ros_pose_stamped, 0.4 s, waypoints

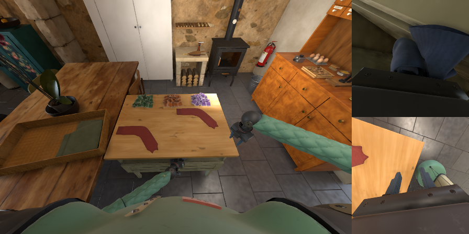R 507 -375 933, 0 1 -100, -86 -51 0, 48. L 551 -59 599, 82 -46 -34, 36 88 -32, 4. Base. Head 0 50. Camera 135 -5 1609, 64 0 -77, 0 -100 0
right_pose: {position: {x: 0.5070, y: -0.3754, z: 0.9335}, orientation: {x: -0.869, y: 0.495, z: 0.004, w: 0.004}}
right_gripper: {position: 0.0485}
left_pose: {position: {x: 0.5512, y: -0.0587, z: 0.5986}, orientation: {x: 0.068, y: 0.816, z: -0.240, w: 0.522}}
left_gripper: {position: 0.0041}
base: {forward: 0.0000, left: 0.0000, turn_left: 0.000}
head: {pan: -0.002, tilt: 0.872}

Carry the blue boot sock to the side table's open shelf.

right_pose: {position: {x: 0.5068, y: -0.3756, z: 0.9335}, orientation: {x: -0.869, y: 0.495, z: 0.004, w: 0.004}}
left_pose: {position: {x: 0.5582, y: -0.0506, z: 0.5982}, orientation: {x: 0.067, y: 0.816, z: -0.240, w: 0.521}}
left_gripper: {position: 0.0005}
base: {forward: -0.0001, left: 0.0000, turn_left: 0.000}
